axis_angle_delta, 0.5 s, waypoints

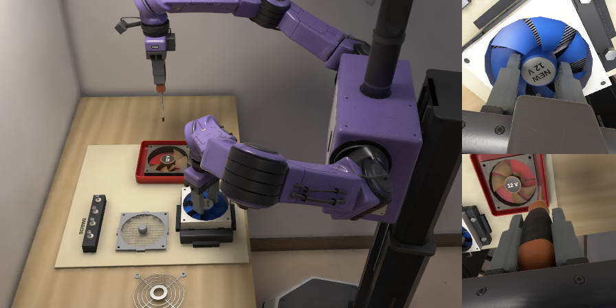R 586 -96 265, -1 1 -100, 24 -97 -1, 30. L 408 143 68, 0 0 -100, -51 -86 0, 41. Camera 196 991 948, 14 -76 -64, -98 -19 2

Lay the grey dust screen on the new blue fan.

right position: 0.0 0.0 0.0; gripper: 2.0
left position: 0.0 0.0 0.0; rotation: -0.26 0.13 -0.96 0.1; gripper: 5.6
